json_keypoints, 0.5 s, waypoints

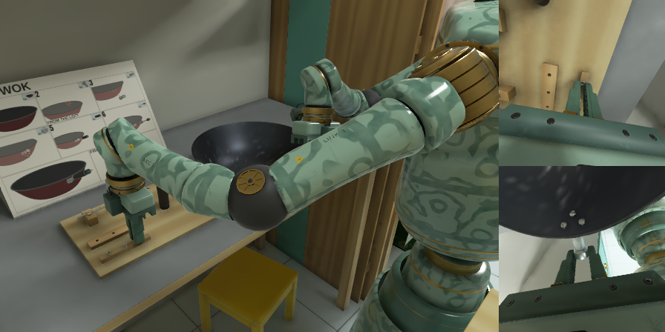R 310 162 101, -16 30 -94, -30 -92 -25, 22. L 546 475 32, 1 1 -100, -97 23 0, 7. Base. Camera 24 830 537, 49 -71 -50, -82 -57 1
{"right": {"points": [329.2, 124.9, 213.9, 316.6, 181.1, 106.5, 303.9, 141.9, 95.9]}, "left": {"points": [545.4, 474.7, 152.4, 532.9, 478.6, 32.4, 559.3, 472.3, 32.5]}, "base": [0.0, 0.0, 0.000]}

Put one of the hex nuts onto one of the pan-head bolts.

{"right": {"points": [328.5, 124.9, 214.1, 313.1, 170.6, 103.8, 307.1, 152.2, 98.8]}, "left": {"points": [542.9, 478.5, 177.9, 534.0, 481.5, 57.9, 553.5, 477.0, 58.0]}, "base": [0.0, 0.0, -0.001]}
